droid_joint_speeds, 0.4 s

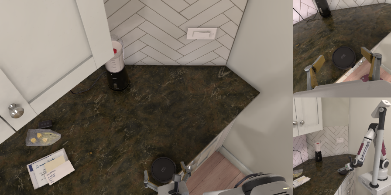R joints -90 16 139 103 -54 149, 237 344 53, 79 9 -61, 11 -99 0, 131. Camera -85 414 1291, 46 -3 -89, -12 -99 -3

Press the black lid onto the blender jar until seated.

[0.08, 0.18, 0.00, -0.16, 0.06, 0.19, 0.09]
